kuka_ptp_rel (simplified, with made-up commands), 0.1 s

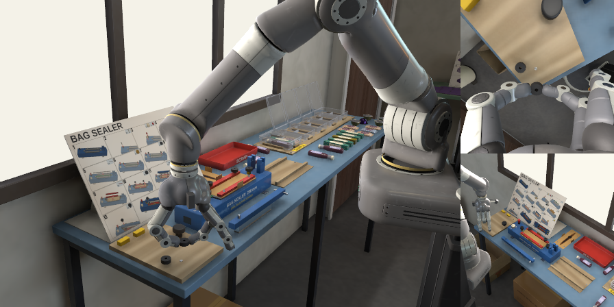R joints -54 43 -37 107 25 49 127, 537 226 58, 0 0 -100, -80 -59 0, 19, tips 0 -23 158, 30 106 171, 0 19 160, -30 100 174. Torso joints 771. Base. Camera 196 1032 595, 27 -90 -34, -96 -29 3

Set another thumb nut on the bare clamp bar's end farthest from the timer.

GRIP(15.5)
SET_index({index_x 0.0, index_y 1.0, index_z -0.7})
SET_middle({middle_x 0.0, middle_y 1.1, middle_z 0.1})
SET_ring({ring_x 0.0, ring_y 4.0, ring_z -2.3})
